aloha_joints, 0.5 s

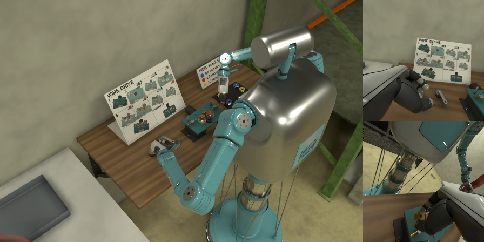R joints 69 35 -89 85 110 -70 -86, 386 -119 143, 0 0 -100, -61 80 0, 10, tips 15 29 124, 16 63 125, 7 45 63. L joints -40 59 7 119 58 -14 52, 350 315 157, 26 -70 -67, -94 -35 0, 22, tips 15 -29 125, 24 -66 126, 6 -65 126. Torso joints 467. Base. Camera -483 970 1461, 50 -46 -73, -67 -74 0
[-0.695, 1.028, 0.126, 2.072, 1.012, -0.236, 0.906, 0.23, 0.015, -0.029, 0.125, 0.024, -0.066, 0.126, 0.006, -0.065, 0.126, 1.202, 0.604, -1.558, 1.481, 1.918, -1.221, -1.508, 0.11, 0.015, 0.029, 0.124, 0.016, 0.063, 0.125, 0.007, 0.045, 0.063, 0.467, 0.000, 0.000, 0.000]

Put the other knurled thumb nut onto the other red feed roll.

[-0.694, 1.026, 0.124, 2.072, 1.010, -0.237, 0.905, 0.23, 0.015, -0.029, 0.124, 0.024, -0.066, 0.126, 0.006, -0.065, 0.126, 1.213, 0.269, -1.567, 1.156, 1.913, -1.391, -1.727, 0.00, 0.016, 0.039, 0.121, 0.017, 0.054, 0.122, 0.007, 0.045, 0.063, 0.468, 0.000, 0.000, 0.000]
